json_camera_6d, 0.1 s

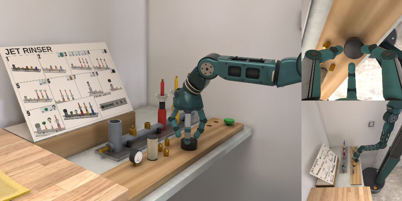R 118 113 920, 1 96 27, 80 16 -58, 47, tips 0 -32 152, 28 16 153, -28 16 153. Base. Camera 382, 0 -97 -25
{"arm": {"position": [0.118, 0.113, 0.920], "rotation": [0.601, -0.222, 0.768, 0.799, 0.159, -0.580], "gripper": 0.047, "thumb": [0.000, -0.032, 0.152], "index": [0.028, 0.016, 0.153], "middle": [-0.028, 0.016, 0.153]}, "base": [0.000, 0.000, 0.000]}

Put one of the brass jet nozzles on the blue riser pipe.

{"arm": {"position": [0.083, 0.109, 0.891], "rotation": [0.558, -0.221, 0.800, 0.830, 0.140, -0.540], "gripper": 0.036, "thumb": [0.000, -0.029, 0.152], "index": [0.024, 0.013, 0.152], "middle": [-0.023, 0.013, 0.152]}, "base": [0.000, 0.000, 0.000]}
